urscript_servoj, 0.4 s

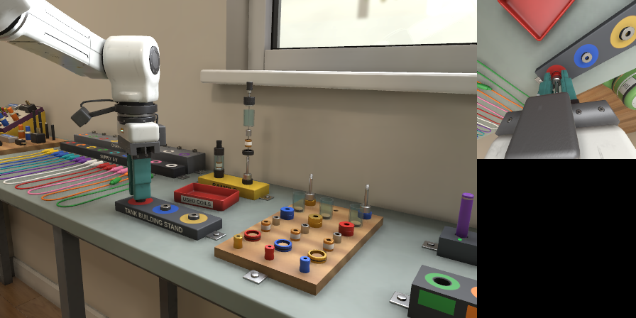R joints -91 59 85 56 -61 -77 53, 647 463 39, 0 0 -100, -34 -94 0, 20. Torso joints 506. Base. Camera 277 -80 246, 74 63 -23, 65 -76 2
servoj([-1.5807, 1.0263, 1.4856, 0.9751, -1.0641, -1.3413, 0.9205])
rq_move(200)
set_torso([0.506])
set_base([0.000, 0.000, 0.0000])

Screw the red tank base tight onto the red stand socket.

servoj([-1.5721, 1.0695, 1.5642, 0.9589, -1.1490, -1.3046, 1.7763])
rq_move(227)
set_torso([0.504])
